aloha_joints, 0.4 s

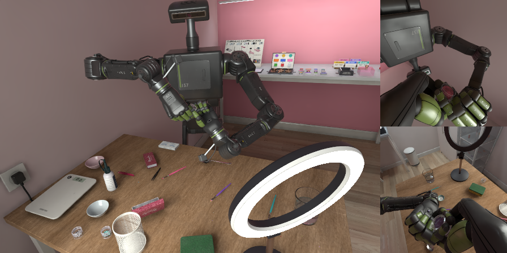R joints 106 32 -96 98 113 -56 54, 442 17 282, -50 40 -77, 85 40 -34, 4, tips 15 28 123, 17 50 123, 6 46 64, -10 42 56, -22 41 51. L joints 49 25 -63 76 11 85 -46, 447 11 332, 25 -50 83, 95 29 -11, 0, tips 21 -34 122, 18 -48 122, 6 -46 59, -11 -44 55, -22 -42 50. Torso joints 373. Base. Camera 1202 111 621, -89 -12 -45, -10 99 -8
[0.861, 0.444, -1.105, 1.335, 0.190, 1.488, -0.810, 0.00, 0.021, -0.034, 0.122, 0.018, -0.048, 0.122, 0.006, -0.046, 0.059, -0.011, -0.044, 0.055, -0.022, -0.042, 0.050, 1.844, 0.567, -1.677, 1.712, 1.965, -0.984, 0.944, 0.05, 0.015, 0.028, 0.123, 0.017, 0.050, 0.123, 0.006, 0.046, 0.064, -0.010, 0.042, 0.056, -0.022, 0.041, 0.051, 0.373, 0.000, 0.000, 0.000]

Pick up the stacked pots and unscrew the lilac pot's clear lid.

[0.852, 0.447, -1.115, 1.353, 0.238, 1.464, -0.815, 0.00, 0.017, -0.048, 0.118, 0.019, -0.040, 0.118, 0.006, -0.045, 0.063, -0.011, -0.044, 0.055, -0.022, -0.042, 0.050, 1.846, 0.565, -1.681, 1.725, 1.956, -0.977, 0.948, 0.00, 0.019, 0.063, 0.109, 0.023, 0.022, 0.107, 0.006, 0.046, 0.063, -0.011, 0.042, 0.056, -0.021, 0.041, 0.051, 0.373, 0.000, 0.000, 0.000]
